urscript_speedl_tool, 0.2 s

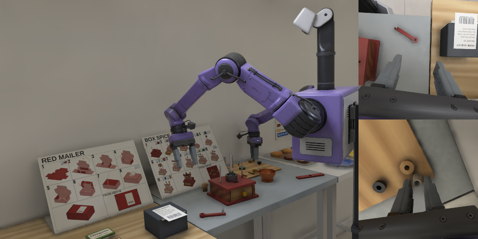R 412 532 1899, 0 100 0, -22 0 98, 23. L 9 368 1282, 18 91 -36, -90 0 -44, 60. Base. Camera 568, -1 15 99, 100 7 0

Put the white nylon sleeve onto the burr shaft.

speedl(in_tool([-0.001, 0.000, 0.005, 0.02, -0.01, 0.00]), a=5) # right
rq_move(191) # right
speedl(in_tool([0.000, 0.000, 0.000, 0.00, 0.00, 0.00]), a=5) # left
rq_move(91) # left
set_base([0.000, 0.000, 0.00])
